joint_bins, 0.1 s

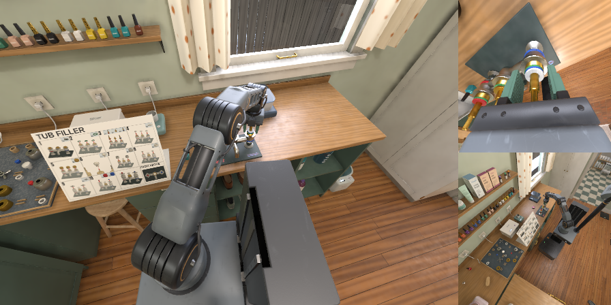R joints 119 53 64 0 63 -15, -221 -515 133, 0 1 -100, -97 23 0, 44. Torso joints 579. Base. Head -95 52. Camera -67 91 739, -5 -61 -79, -100 9 0

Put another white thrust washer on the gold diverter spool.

128 125 128 128 131 128 120 128 128 128 128 128 128
